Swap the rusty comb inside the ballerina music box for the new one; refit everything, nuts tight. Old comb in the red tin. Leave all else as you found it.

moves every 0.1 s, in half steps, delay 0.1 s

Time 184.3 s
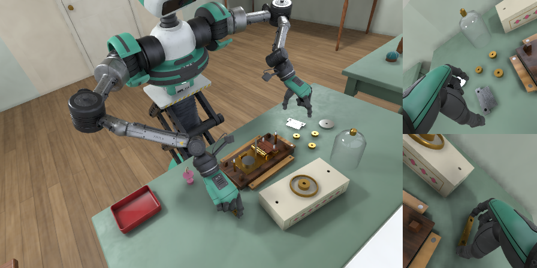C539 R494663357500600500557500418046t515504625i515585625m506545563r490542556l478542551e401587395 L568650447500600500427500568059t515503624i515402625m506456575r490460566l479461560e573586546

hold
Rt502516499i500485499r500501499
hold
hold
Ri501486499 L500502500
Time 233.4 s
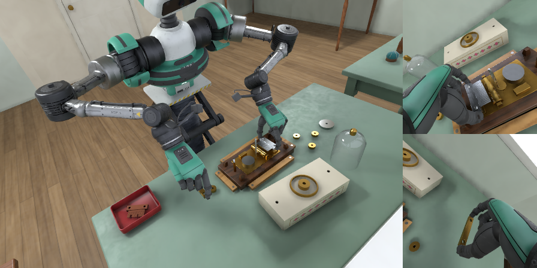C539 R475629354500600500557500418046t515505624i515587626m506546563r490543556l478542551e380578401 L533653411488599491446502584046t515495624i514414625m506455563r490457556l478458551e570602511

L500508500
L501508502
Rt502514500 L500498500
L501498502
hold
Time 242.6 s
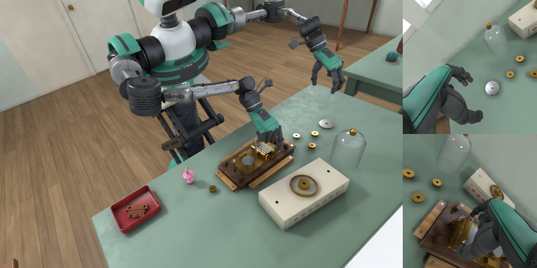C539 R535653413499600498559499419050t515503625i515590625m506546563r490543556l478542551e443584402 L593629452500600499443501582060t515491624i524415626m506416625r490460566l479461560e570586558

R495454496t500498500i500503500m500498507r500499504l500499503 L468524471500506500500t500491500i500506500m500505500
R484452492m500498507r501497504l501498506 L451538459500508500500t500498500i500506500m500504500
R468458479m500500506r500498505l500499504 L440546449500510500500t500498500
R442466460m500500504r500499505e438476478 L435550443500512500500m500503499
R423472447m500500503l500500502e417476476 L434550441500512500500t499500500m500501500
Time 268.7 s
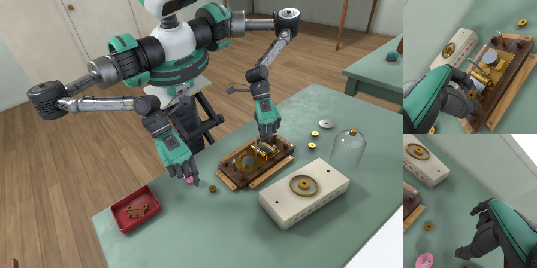C539 R467629366500600500557500418054t515500625i515594625m506543574r490540566l478539560e369579407 L530651417501600500494500600016t516470624i524438626m506439624r490460562l479461556e573588512

L500498500500586500500r500500497l500500498
L500498500498582501500
L498498501500582503500r500499497l500499498
L498498501500584503500e489546471
L498498501501588502500
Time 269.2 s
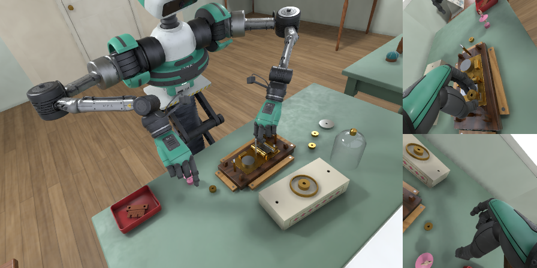C539 R467629366500600500557500418054t515500625i515594625m506543574r490540566l478539560e369579407 L530651417501600500565500576016t515471624i524439626m506439624r490460558l479460553e573587513

L498498501500598500500m500506498r499499499l500499498
L498498501500606500500
L498498501500608500500
L498498501500610500500t502484495r500499499
L500498503500610500500e441488407
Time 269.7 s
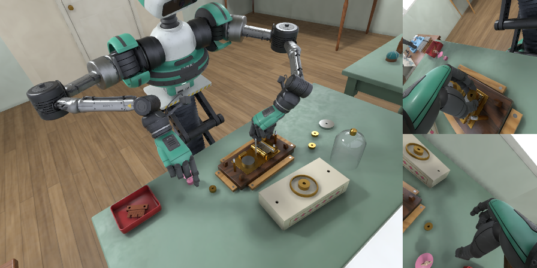C539 R467629366500600500557500418054t515500625i515594625m506543574r490540566l478539560e369579407 L529651417500600500600500506016t515471624i524439626m507439625r490459557l478459551e566595497

L500498503500590500500
L500498503502548499500
L500498503
Lt501486496i499509497m499503499r500499499
L500498503499500498500t501484495m499504498
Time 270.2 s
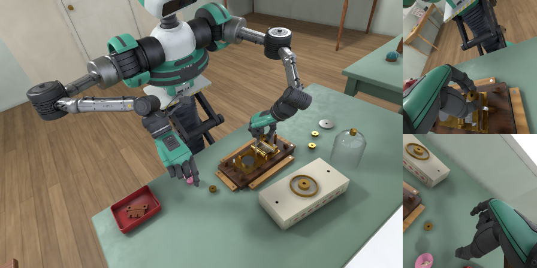C539 R467629366500600500557500418054t515500625i515594625m506543574r490540566l478539560e369579407 L529651417499600500585501448016t515472624i524440626m507440624r490458556l478459551e556594482

Lt501483495
hold
Lt501490497i499505498m500502499
L500498500499496498500t500499500i500501500m500500501
L500498500499494498500t500501500i500499500m500499500
L501498502500492500500t500501500i500498500m500498500
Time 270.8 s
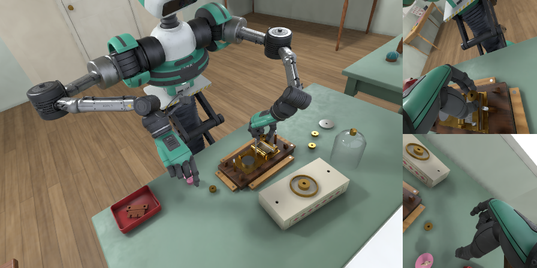C539 R467629366500600500557500418054t515500625i515594625m506543574r490540566l478539560e369579407 L529651417499600500586501448018t515473624i524439626m506440625r490457556l478459551e556594482

L501500502500480500500t500502500i500498500m500498500
L500500500500458500500t500502500i500497500m500497500e528496532
L501500502500432500500t500503500i500497500m500497500
L503498500500406500500
L503498500500390500500t500499500i500496500m500497500r500502504l500500503e553494592
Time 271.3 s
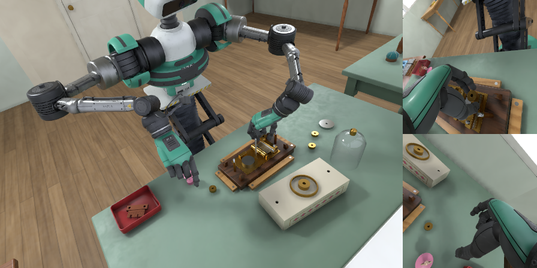C539 R467630366500600500557500418054t515500625i515594625m506543574r490540566l478539560e369579407 L529651417500600500599500484026t515476624i524435626m506436625r490457556l478459551e561594489

L503498500500386500500i499497500r500501503l500501503
L500498500497390500500r500502507l501502506
L500500500497400500500t500498500r500501504l500501503e526472568
L500498500498408501500l500500503
L500498500498414501500r500500502l500500502
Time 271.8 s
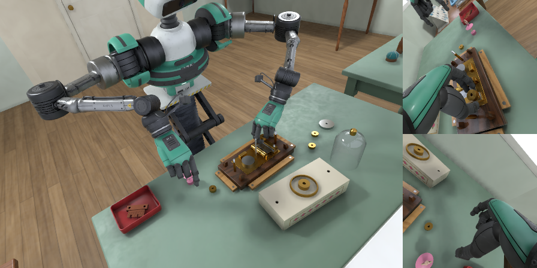C539 R467629366500600500557500418054t515500625i515594625m506543574r490540566l478539560e369579407 L530651417501600500570499571026t515474624i523432626m506433625r490460562l478460556e572590510

L498500501500416500500
L500500500500416500500m500499501r500500502e503498510
L500500500500414500500r500500502l501500501
L502498499497410500500r500500502
L502498499499402498500e490510458
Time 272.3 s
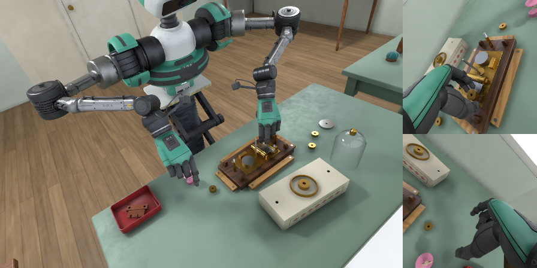C539 R467629366500600500557500418054t515500625i515594625m506543574r490540566l478539560e369579407 L530651417500600501502499600026t515474624i523432626m506432626r490460565l479460559e573587515

L502498499500392500500l500501501
L500500500500388500500e468514417
L500500500502386499500
L500498500500408497500
L500500503502452499500
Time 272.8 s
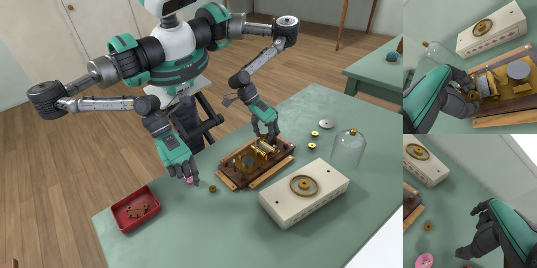C539 R467629366500600500557500418054t515500625i515594625m506543574r490540566l478539560e369579407 L530651417499600499420500559026t515474624i523432626m506432626r490460566l479461560e567590499

L500500503502486499500
hold
hold
Lm501500499
Lt500497500i500504500m500504499
L500500500500502500500t500495500i500506500m500506500
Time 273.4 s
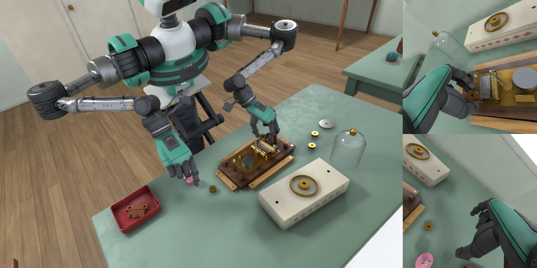C539 R467629366500600500557500418054t515500625i515594625m506543574r490540566l478539560e369579407 L530651417500600500413500549026t515474624i523432626m506433625r490460566l479461560e564592494

L500500500500504500500t500495500i500506500m500505500
L500500500500504500500t501500500i500507500m500505500
L500500500500504500500i500502500m500505500
L500500500500504500500t500497499i500503499m500501500
L500500500500512500500t501489498i499505498m500502499r500500499l500499499
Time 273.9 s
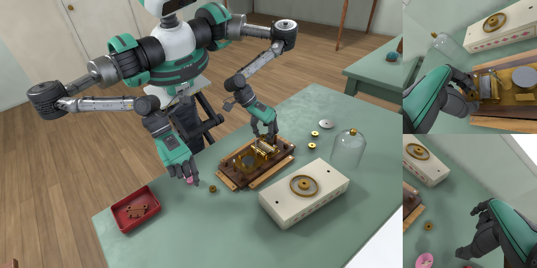C539 R467629366500600500557500418054t515500625i515594625m506543574r490540566l478539560e369579407 L530651417500600500414500552019t515473625i524438626m506439626r490460566l479461560e565592494

L500500500500546500500t501483495i499508497m500504497r500500497l501500497e520484535
L500500500500584500500t501485496l501499497
L500500500500604500500t501485496m500504498r500500497
L500500500500608500500t502484496i498509498m499505498r500500497l501500497e530484577
L499498498500604500500t502483495i498510497m499506498r500500497l500500498
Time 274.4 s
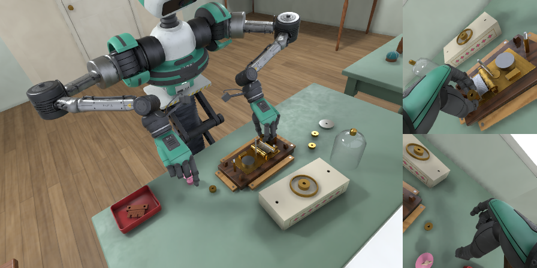C539 R467629366500600500557500418054t515500625i515594625m506543574r490540566l478539560e369579407 L530651417501600500459500591016t515470624i524438626m506439625r490460562l479460556e570589506

L497500500501598502500t502482494i498511496m500507497r500500497l500500498e513476542
L498500501501592502500m500507497r500500497l500500498
L498500501500584503500l500499498
L497498500498582501500
L497498500498582501500t502483495r500499498l500499498
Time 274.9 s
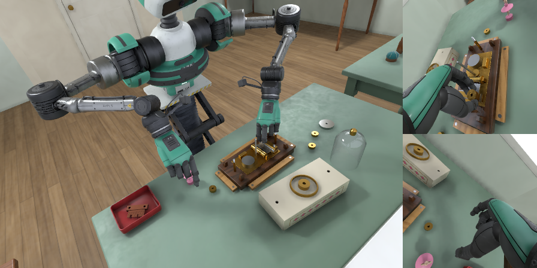C539 R467629366500600500557500418054t515500625i515594625m506543574r490540566l478539560e369579407 L530651417500600500539500592016t515470624i524438626m506440625r490460558l479460553e573585515

L497498500500584500500e490544473
L498498501500588500500
L498498501500598500500r499499499l500499499
L498498501500606500500
L497498502500610500500
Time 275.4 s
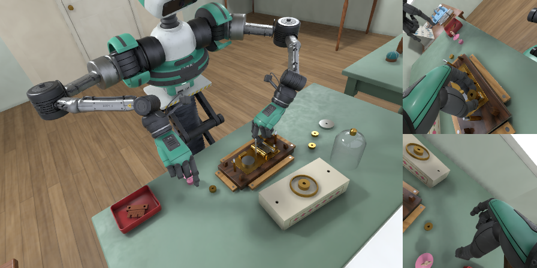C539 R467629366500600500557500418054t515500625i515594625m506543574r490540566l478539560e369579407 L529651417500600500594500535016t515470624i524439626m506440625r490459556l478459551e570594506

L497498502500610500500r500498500e449502407
L497500502500610500500e441486407
L498498504500590500500
L500498503502548499500
L500498503
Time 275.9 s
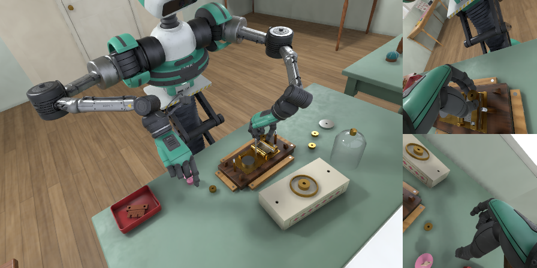C539 R467629366500600500557500418054t515500625i515594625m506543574r490540566l478539560e369579407 L529651417499600499587501450016t515471625i524439625m506441624r490457556l478458551e558594484

L500498503500502497500
hold
L498498501500500500500t501481494i498510497m500505498
hold
hold
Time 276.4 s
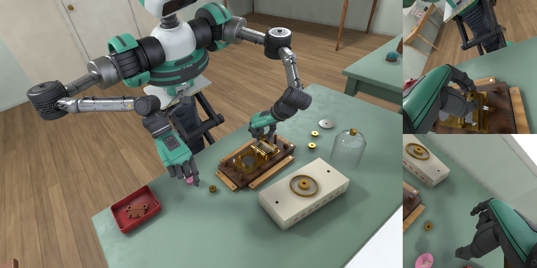C539 R467629366500600500557500418054t515500625i515594625m506543574r490540566l478539560e369579407 L529651417499600500585501448016t515471625i524439626m506441624r490457556l478458551e556594482

hold
L500498503499498498500t500488497i499507498m500503499
L500498503500496497500t500497500i500502500m500501500
L500498503500492497500t500501500i500499500m500499500
L501498502500486497500t500501500i500498500m500499500
L501500502499466498500t500501500i500497500m500498500
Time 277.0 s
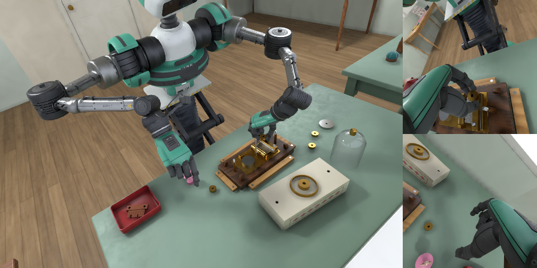C539 R467629366500600500557500418054t515500625i515594625m506543574r490540566l478539560e369579407 L529651417499600500587501450018t515473625i524439626m506440625r490457556l478458551e556594483

L501500502499442498500t501501500i500497500m500497500
L503500500499416498500t501503499i500495500m500494500r500501502l500501501e550502570
L503500500500396500500t501502499r500502505l501502505
L503500500498386501500t500500499r500501504l500501504e551490596
L501498502498386501500t500498500r500503504l501502504
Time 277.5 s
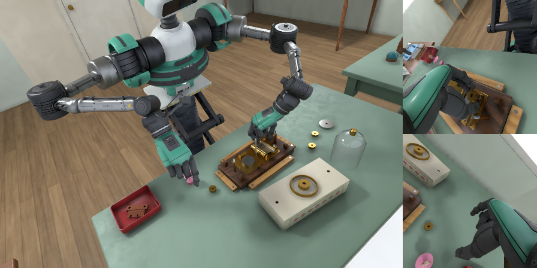C539 R467630366500600500557500418054t515500625i515594625m506543574r490540566l478539560e369579407 L529651417501600500600499506027t515476624i524433626m506434625r490458558l478459552e566595496

L500496500497394500500m500499500r500502504l500501504
L500500500497402500500l501501504
L500500500498408501500r500500502e513466540
L500498500498414501500r500500502e507476524
L500498500500414500500l500500501
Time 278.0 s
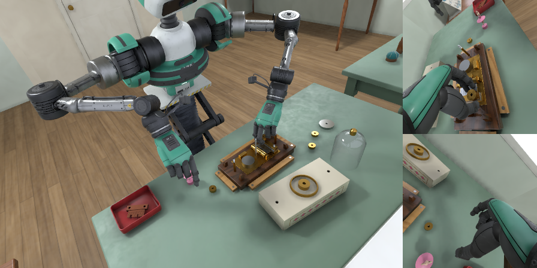C539 R467629366500600500557500418054t515500625i515594625m506543574r490540566l478539560e369579407 L530651417501600500555499583027t515474624i524432626m506432625r490460564l479461559e573589514

L500500500500412500500r500499501
L500498500500406500500
L500498500499400498500
L502500499499392498500
L502500499499388498500e471516420
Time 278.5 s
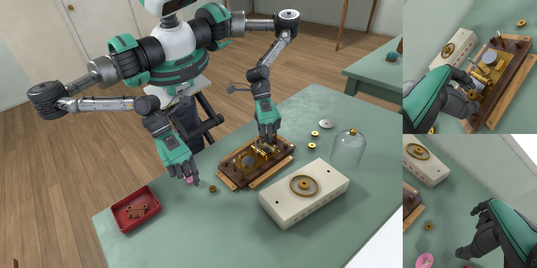C539 R467629366500600500557500418054t515500625i515594625m506543574r490540566l478539560e369579407 L530651417500600501478499597027t515474624i524432626m506432625r490460566l479461560e572589512

L500500500500384500500
L501498502502404499500
L500500503502448499500
hold
L500500503502498499500
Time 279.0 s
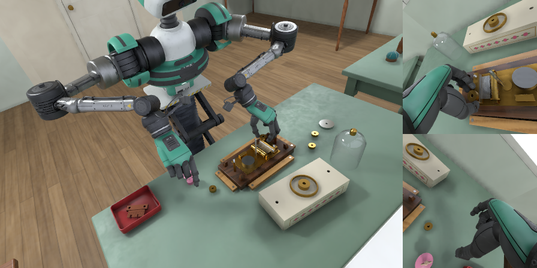C539 R467630366500600500557500418054t515500625i515594625m506543574r490540566l478539560e369579407 L530651417500600499413500550027t515474624i524432626m506432625r490460566l479461560e565594495

hold
hold
L500502500502502499500t500495500i500507499m500505500
L500500500500504500500
L500500500500504500500t500495500i500506500m500505500
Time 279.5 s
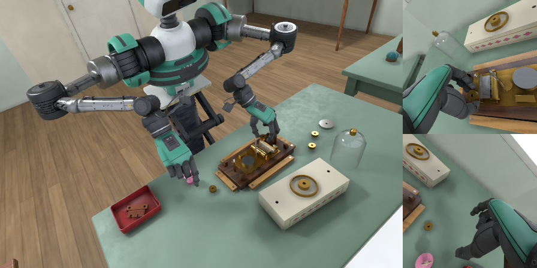C539 R467629366500600500557500418054t515500625i515594625m506543574r490540566l478539560e369579407 L530651417501600500413500549025t515473624i524434626m506433625r490460566l479461560e564594494

L500500500500504500500t500501500i499500500m500505500e504492502
L500500500500506500500m500505500
L500500500500512500500t500498499i500502499m500499500
L500498500501546502500t501487497i500507499m500504498r500500499l500500499
L500500500501584502500t502478494i499511497m500508496r500500497l501500497
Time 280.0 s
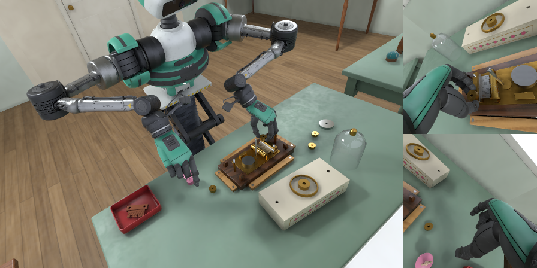C539 R467629366500600500557500418054t515500625i515594625m506543574r490540566l478539560e369579407 L530651417501600500416500554019t515473625i523437625m506439626r490460566l479461560e565593495

L501498502500604500500t502477492i498512496m499510495e536480582
L500500500500608500500t502475491i498513495m499510495r500500497l501499497
L500500500498604501500t502473490i498515495m499511495r500500497l501499497
L500498500498598501500i497515494m500512494e514474544
L498498501498592501500t501473490r500500497l500500498
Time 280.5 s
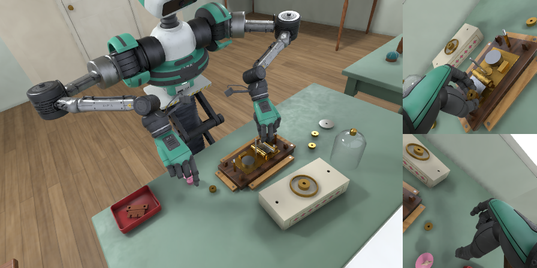C539 R467629366500600500557500418054t515500625i515594625m506543574r490540566l478539560e369579407 L529651417501600501486499599014t517469624i525439625m505440624r490460562l479460555e572590512

L500498500500586503500l500500498
L499498498500582503500r500499497l500500498
L499498498498582501500
L497498500500586500500e488544469
L498498501500592500500t500473489m500511495r499499499l500499499
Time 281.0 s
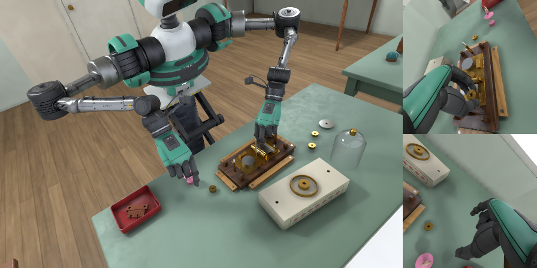C539 R467629366500600500557500418054t515500625i515594625m506543574r490540566l478539560e369579407 L530651417500600500559500581014t517469624i524439625m506440624r491459558l479460552e573588513

L498498501500602500500
L498498501498608501500
L497498502498610501500m500512495r500499499l500499499
L497498502500610500500e449498407
L496498501502610499500e440482405
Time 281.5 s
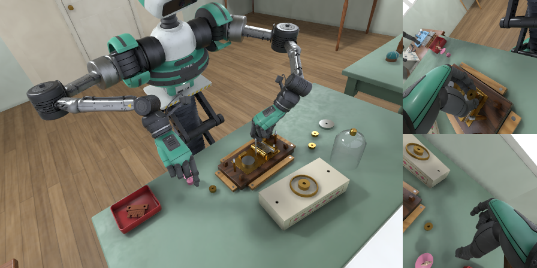C539 R467629366500600500557500418054t515500625i515594625m506543574r490540566l478539560e369579407 L530651417500600499600500504014t516469624i524439625m506440625r490458557l478459551e565597497

L496498501502586499500
L497498502502544499500
hold
hold
L498498501500500500500
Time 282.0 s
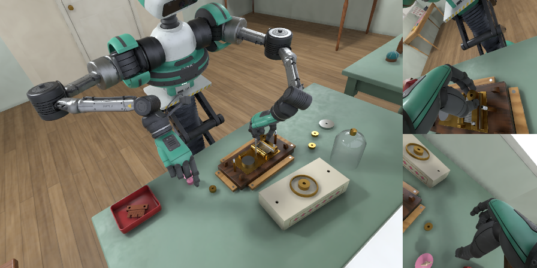C539 R467629366500600500557500418054t515500625i515594625m506543574r490540566l478539560e369579407 L529651417499600500586501448014t517469624i524439625m506441625r490458556l478458551e556595482

hold
Lt499473489m500511495
hold
Lt498477492i498513496m500509496
L498498501499498498500t499490497i499505498m500504498
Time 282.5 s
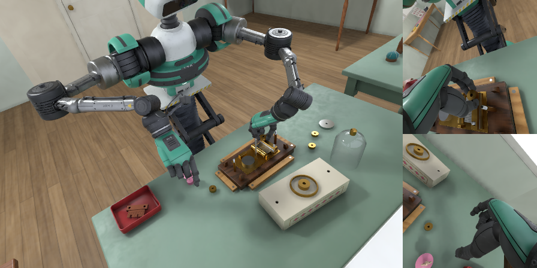C539 R467629366500600500557500418054t515500625i515594625m506543574r490540566l478539560e369579407 L529651417498600500585501448014t516469624i524439625m506440625r490458556l478458551e556595482

L497498502500496497500t501500500i500499500m499500500
L497498502500494497500t500501500m500499500
L498498501500490497500t500501500i500498500m500498500
L500500500499472498500t500500499i500498500m500497500
L501500502500448500500t500502499i500495500m500495500
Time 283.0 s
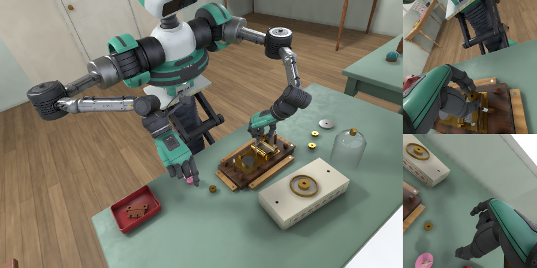C539 R467629366500600500557500418054t515500625i515594625m506543574r490540566l478539560e369579407 L529651417500600500589500454020t517473625i524437625m506439625r490458556l478458551e557595483

L501500502500420500500t499502499i500496500m500495500r500502503l500501501e547504567
L503498500500400500500t499501500m501496500r500502506l500502505
L503498500500388500500r500502505e551492596
L503498500497386500500t499499500
L500498500497394500500r500500502l501501503
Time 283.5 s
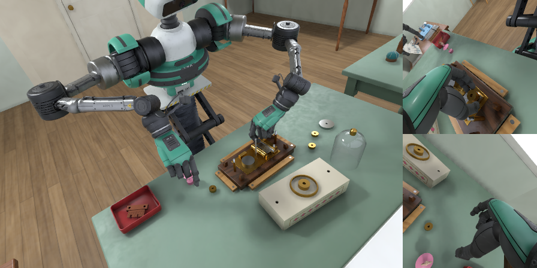C539 R467629366500600500557500418054t515500625i515594625m506543574r490540566l478539560e369579407 L529651417501600501595499532027t516475624i524433625m506433625r490460561l478460555e568595500

L498500501498404501500r500500502l501501503e523474560
L500498500498410501500r500500502
L501500502500414500500r500500502l500500502
L500498500500418500500r500500502
L500500500500416500500r500500502
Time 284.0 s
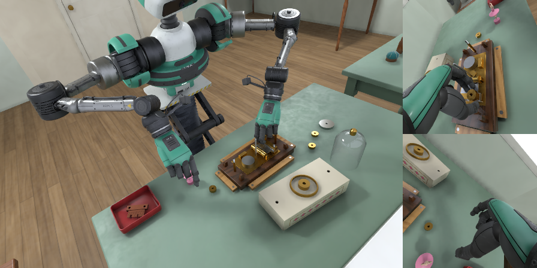C539 R467629366500600500557500418054t515500625i515594625m506543574r490540566l478539560e369579407 L530651417501600501540499592027t515475624i524433625m506433625r490460564l479461559e573589515

L500500500499410498500
L502500499497404500500
L502498499497396500500
L502498499500388500500
L500500500502384499500
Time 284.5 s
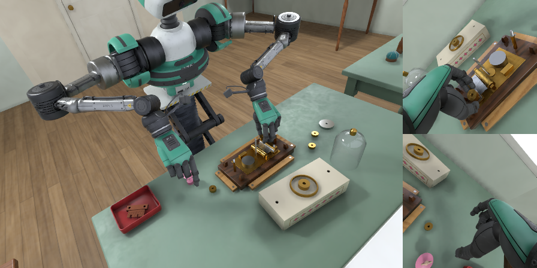C539 R467629366500600500557500418054t515500625i515594625m506543574r490540566l478539560e369579407 L530651417500600500458500591027t515475624i524433625m506433625r490460566l478461559e572591510

L500500500502392499500e456520411
L498500501500430497500
hold
L501500502502494499500
hold
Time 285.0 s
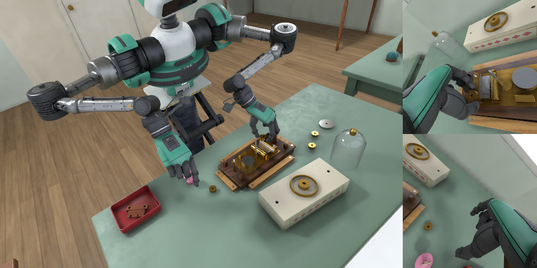C539 R467629366500600500557500418054t515500625i515594625m506543574r490540566l478539560e369579407 L530651417501600500413501549027t515475624i524433625m506433625r490460566l478461559e564595494

Lt500498500i500502500m500502500
L498500501501502502500t500496500i500505500m500504500
L500500503501504502500m500505500
L501500502500506500500t500496500i500505500m500505500
Lt500501500i499500500m500505500
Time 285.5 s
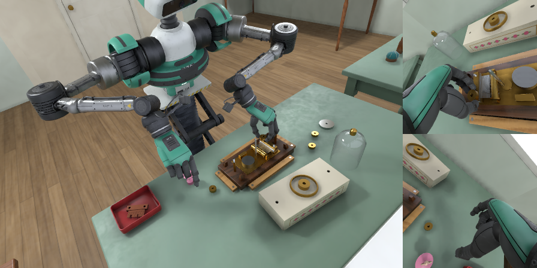C539 R467629366500600500557500418054t515500625i515594625m506543574r490540566l478539560e369579407 L530651417500600500414500550020t515472624i524436625m506437625r490460566l478461559e565595494

L500500500500504500500m500502500
L500500500500508500500t501490497i499505498m500503498r500500499l501499499
L500500500500520500500t502480494i499511497m499508496r500500497l501499498
L500500500500538500500t501483496i499509498m499507497l501500497
L500498500500566500500t501483495i499509497m500507497r500500497l501500497e527482552
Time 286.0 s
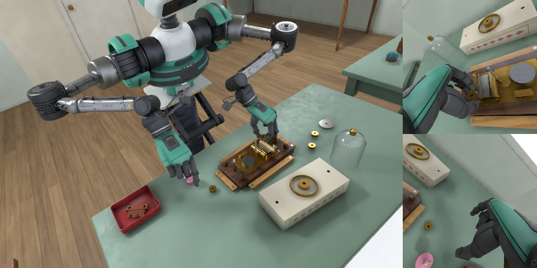C539 R467629366500600500557500418054t515500625i515594625m506543574r490540566l478539560e369579407 L530651417500600500420500560016t516470624i524438625m506440624r490460564l479461558e566595496

L500498500500584500500t501482494i498509497m500507497r500500497
L500498500500574500500t501479493i498511496m500509496r500500497l500500498
L500498500500552500500t502476491i498512496m500510495r500500497l500500498
L500498500498538501500t502474490i498514495m500511494r500500497l500500498
L500498500498534501500m499511495l500499498
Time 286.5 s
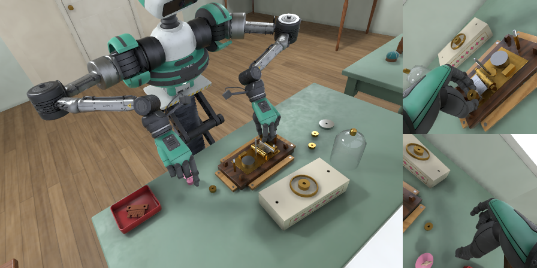C539 R467629366500600500557500418054t515500625i515594625m506543574r490540566l478539560e369579407 L530651417501600501466500594015t516469624i524438625m506440624r490460560l479461554e571592509

L500498500500534500500i497513495m499511495r500499498l500499498
L500498500500536500500e505488518
L500500500500556500500
L498500501501576502500t501475490r499499499l500499499e505474514
L498498501501584502500
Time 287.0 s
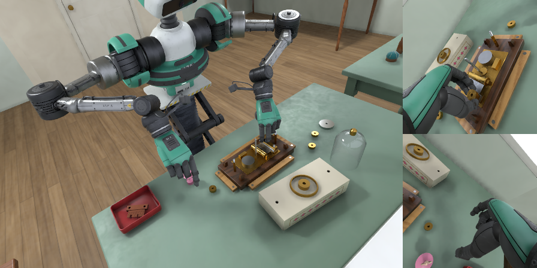C539 R467629366500600500557500418054t515500625i515594625m506543574r490540566l478539560e369579407 L530651417501600500506500600015t516469624i523438625m505440624r491459557l479460552e573590514

L497498500500584500500
L497498500500586500500i498514495r500498499
L498498501498590501500
L498498501498594501500
L497500502500598500500
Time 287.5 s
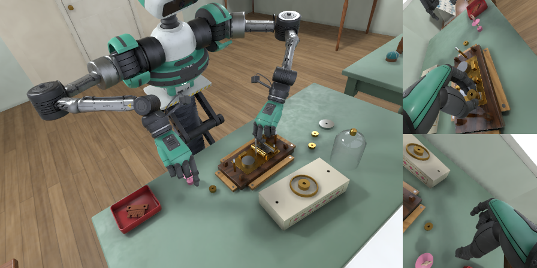C539 R467629366500600500557500418054t515500625i515594625m506543574r490540566l478539560e369579407 L530651417500600500574500567014t516469624i524438625m505440624r490457556l478459551e572590512

L497498502500602500500e469516424
L495498503500604500500
L495498503500606500500t499476490
L495500503500606500500e446494410
L501498502500466500500t495475490m501508496
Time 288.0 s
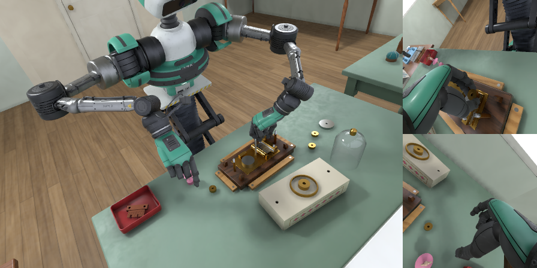C539 R467630366500600500557500418054t515500625i515594625m506543574r490540566l478539560e369579407 L529651417499600499599501483014t520469624i524438625m505442624r490457556l478459551e564595493

hold
L503496505t492475490m500506497
Lt497476491m500511495
hold
L499498498500506497500
